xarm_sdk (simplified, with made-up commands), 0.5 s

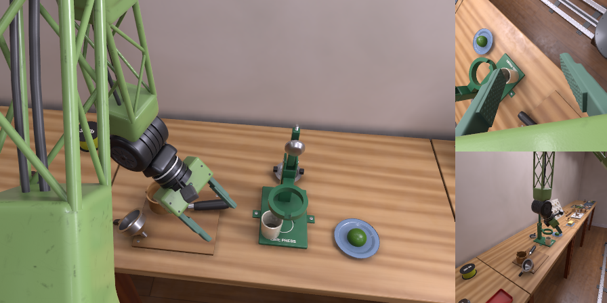R 511 -191 247, -31 -58 -76, -70 68 -23, 76. Base. Camera 82 -168 953, 66 -6 -75, -10 -99 -1
arm.set_servo_cartesian([510.9, -190.6, 247.3, -162.9, -37.6, -144.8])
arm.set_gripper_position(618)
base.move(0.0, 0.0, 0.0)

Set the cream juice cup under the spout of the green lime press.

arm.set_servo_cartesian([557.0, -239.8, 174.7, -164.4, -51.9, -127.7])
base.move(-0.1, 0.0, 0.0)
